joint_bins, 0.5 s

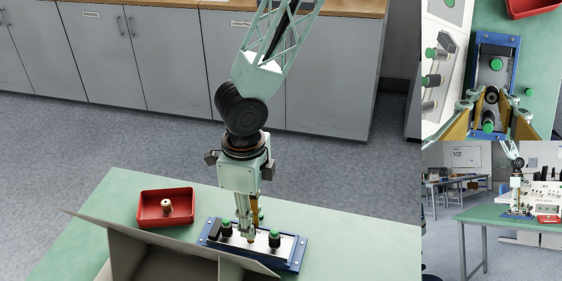R joints -37 53 97 0 29 37, 686 488 79, 0 0 -100, -1 -100 0, 27. Torso joints 224. Camera 435 1161 921, 34 -70 -63, -93 -35 -11

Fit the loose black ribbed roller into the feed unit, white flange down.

128 131 128 128 125 128 1 128
